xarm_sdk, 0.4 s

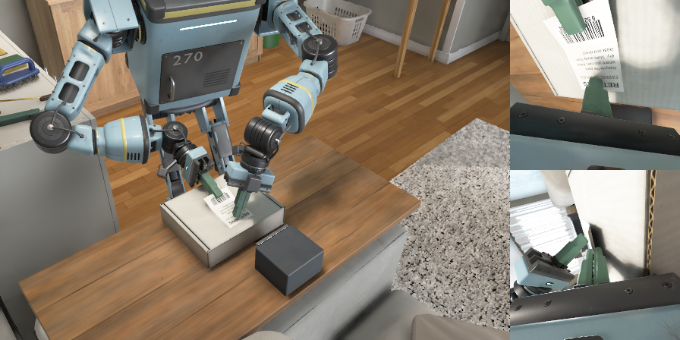R 489 -131 79, 91 21 -35, -35 -8 -94, 0. L 574 -111 79, 14 -39 -91, 26 90 -35, 0. Base. Camera 1324 -477 866, -69 38 -62, 46 89 3
right.set_servo_cartesian([489.4, -130.5, 79.1, -110.7, 0.0, -77.1])
right.set_gripper_position(0)
left.set_servo_cartesian([573.6, -111.0, 79.3, -159.2, 13.5, 168.8])
left.set_gripper_position(0)
base.move(0.0, 0.0, 0.0)

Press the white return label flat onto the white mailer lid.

right.set_servo_cartesian([489.4, -130.6, 79.2, -110.7, 0.0, -77.0])
left.set_servo_cartesian([573.6, -111.0, 73.5, -158.9, 13.7, 168.9])
left.set_gripper_position(2)
base.move(-0.1, 0.0, 0.0)
